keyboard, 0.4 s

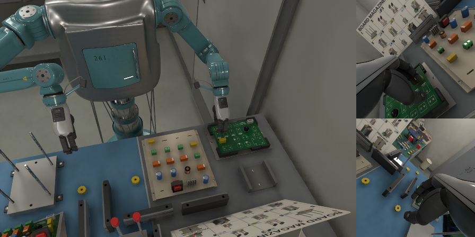R -327 695 492, 0 100 0, 24 0 -97, 34, tips 15 23 124, 21 71 125, 4 71 125. L 170 833 674, 0 100 0, -24 0 97, 27, tips 15 -26 125, 24 -67 125, 7 -68 126. Base. Camera 892, 1 76 65, 100 -1 0

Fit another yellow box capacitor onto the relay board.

L> a89 r2 s15
